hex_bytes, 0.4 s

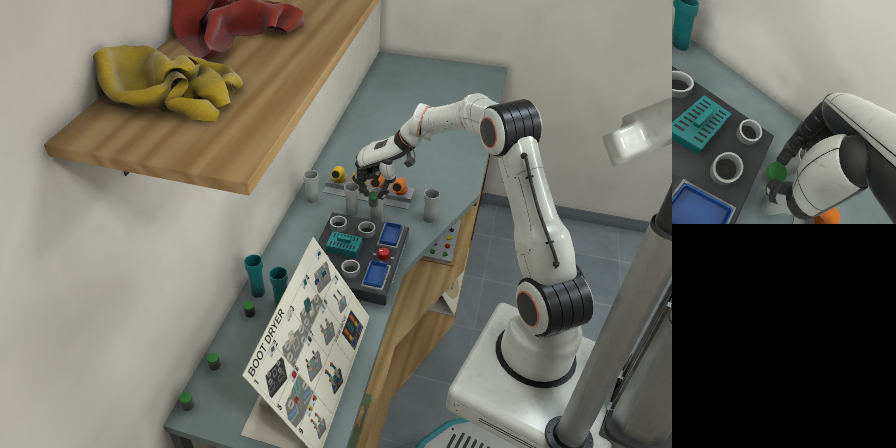R 90 1121 1369, 1 100 1, -95 0 31, 11, tips 21 44 176, 22 88 178, 10 64 89, -15 61 79, -31 60 72. Base. Camera 1283, -1 67 74, 100 2 0

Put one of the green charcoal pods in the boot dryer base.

A4ABAA8B87F880E990FFF800800800800800800800800800800800800800800800800800800
